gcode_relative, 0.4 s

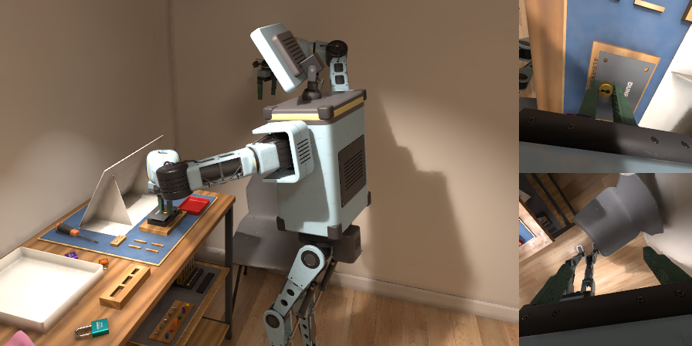R 436 -362 1259, 0 0 -100, 0 -100 0, 110. L 441 339 938, 1 0 -100, 96 27 1, 21. Base. Camera -604 1348 1728, 48 -78 -40, -84 -54 3

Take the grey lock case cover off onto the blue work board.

T2 G91 G1 X-50.7 Y71.2 Z-4.5 A0.1 B0.0 C0.5 S0.1
